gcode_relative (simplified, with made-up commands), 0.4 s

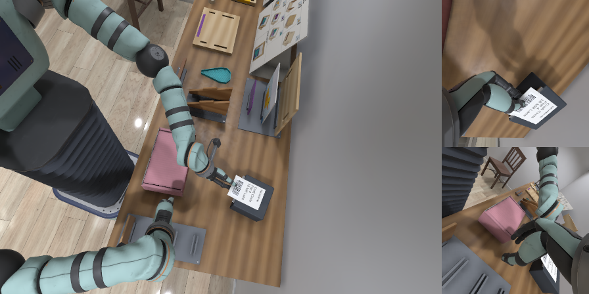R 521 -114 148, 0 1 -100, -20 98 1, 32, tips 13 17 105, 18 62 105, 3 62 105. L 677 66 77, 98 -7 -18, 18 -1 98, 0, tips 13 -31 104, 18 -42 106, 3 -42 105. Base. Camera 604 -160 840, -2 41 -91, 93 35 14

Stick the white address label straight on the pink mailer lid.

T1 G91 G1 X0.0 Y0.0 Z0.0 A0.0 B0.0 C0.0 S34.4
T1 M100 (index) 0.0 0.9 0.3
T2 G91 G1 X-5.9 Y0.1 Z15.1 A0.0 B-0.2 C0.0 S0.6
T2 M100 (thumb) 1.0 -10.4 -3.9
T2 M100 (index) -1.0 5.9 -2.3
T2 M100 (middle) 0.9 4.1 -1.9
